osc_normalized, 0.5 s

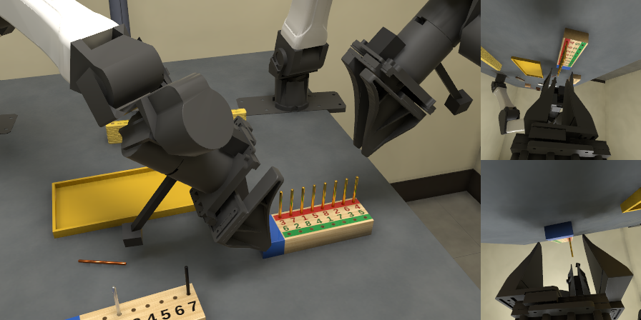R 429 163 39, -12 77 -63, -99 -15 1, 75. L 389 314 115, 10 -66 -74, 99 15 0, 18. Camera 900 81 461, -82 12 -56, 15 99 0

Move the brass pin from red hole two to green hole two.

[-0.005, 0.070, -0.118, 0.013, -0.010, -0.004, -1.00, 0.000, 0.000, 0.000, 0.000, 0.000, 0.000, 0.52]
